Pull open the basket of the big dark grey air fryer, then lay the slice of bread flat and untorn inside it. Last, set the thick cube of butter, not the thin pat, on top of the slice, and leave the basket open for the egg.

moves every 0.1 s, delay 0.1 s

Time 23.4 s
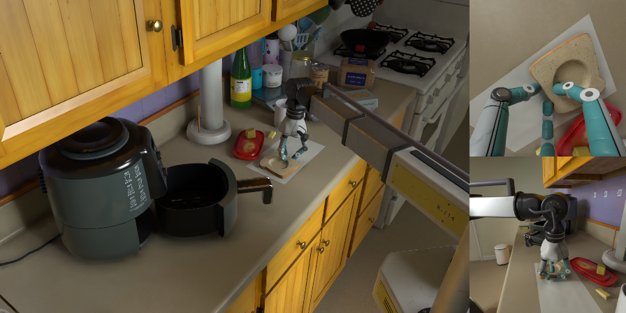C535 R546712551490599489403493521026t500478645i516510644m481511645e563651535

Ri506503502m497502502
hold
R501500500t500497500i503502500m498501500
R502500501501500499500t500495500i505503500m496503500
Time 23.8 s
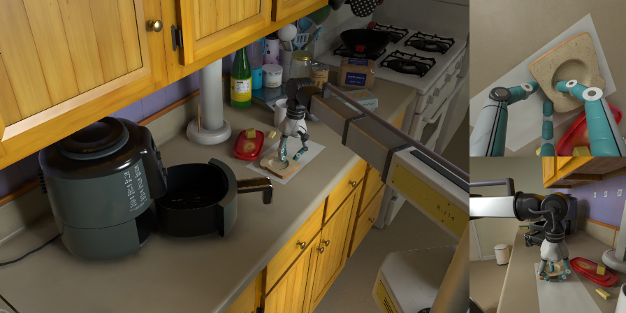C535 R546712551490599489403493521036t500474647i522513647m477513647e563651535

R503500502502500499500t500492500i507504500m493504500
R502500502t500490500i509505500m491505500
R502500502501499499500
hold
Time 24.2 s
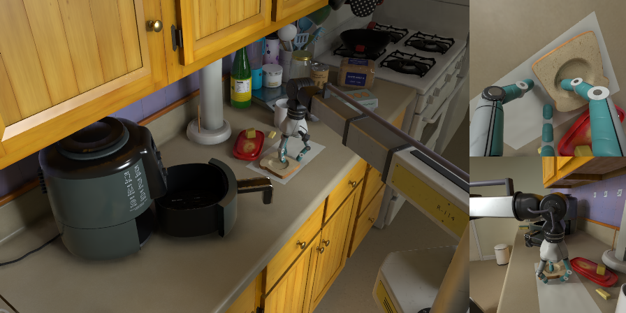C535 R547712551491599490402493521054t500465647i530517647m470517647e564651535

hold
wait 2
R499499499500501501500
R498499499499502501500
R498499498499502501500
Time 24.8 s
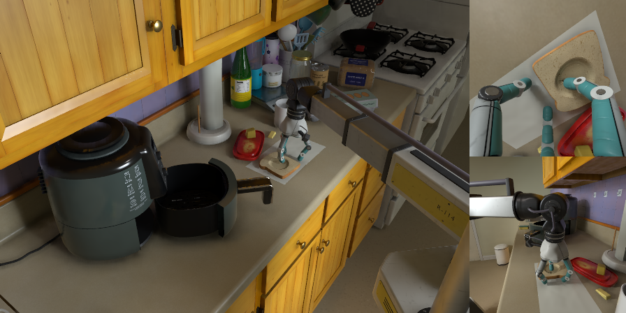C535 R547712551491599491402493521059t500462647i533519647m467519647e563651535

R497500499499502501500
hold
hold
hold
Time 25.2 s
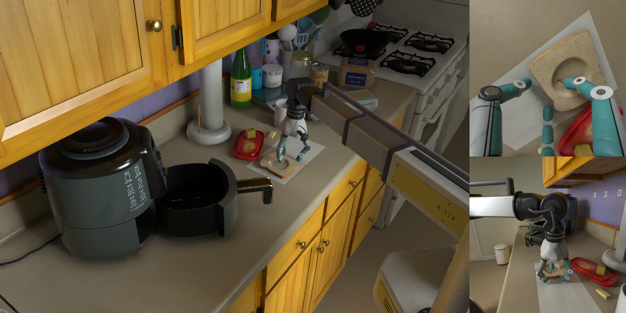C535 R546712551490599490403493523059t500462647i533519647m467519647e563651535

hold
R500503500e500504500
R500507500e500507500
R500508500e500508500
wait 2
